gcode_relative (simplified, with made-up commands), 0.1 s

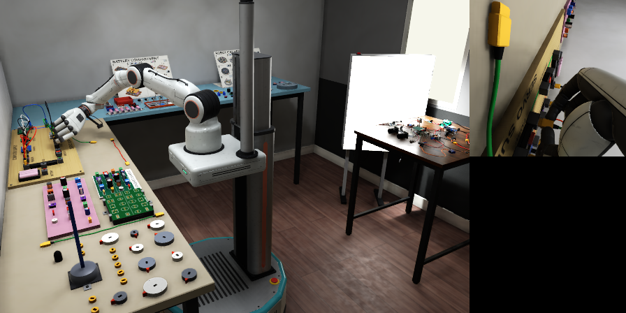R 620 -522 896, 88 -6 -47, 10 99 5, 0, tips 23 51 153, 26 82 155, 9 64 89, -15 61 79, -31 59 72. Base. Camera 604 1379 1516, -41 -82 -39, -89 45 -2

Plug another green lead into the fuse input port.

G91 G1 X-1.5 Y-0.4 Z-1.0 A0.0 B0.0 C0.0 S0.0
